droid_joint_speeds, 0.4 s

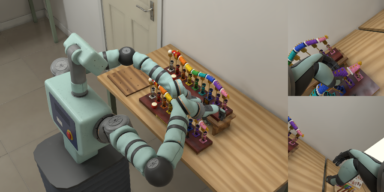R joints 102 121 -81 139 85 -78 92, 399 -403 362, 32 -12 -94, 88 -32 34, 39, tips 12 14 104, 20 65 105, 6 65 105. L joints 105 4 -88 66 87 -73 118, 498 -212 185, -4 -25 -97, -100 2 4, 19, tips 12 -23 104, 20 -55 105, 5 -55 105. Torso joints 298. Base. Camera -403 -1031 1381, 44 60 -67, 80 -60 -2

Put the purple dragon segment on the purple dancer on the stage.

[0.00, 0.00, 0.00, 0.00, 0.00, 0.00, 0.00, 0.51, 0.000, 0.000, 0.000, 0.000, 0.000, 0.000, 0.000, 0.000, 0.000, -0.02, 0.01, 0.00, 0.01, -0.03, 0.03, 0.03, 0.95, 0.000, 0.000, 0.000, 0.000, 0.000, 0.000, 0.000, 0.000, 0.000, 0.000, 0.000, 0.000, 0.000]
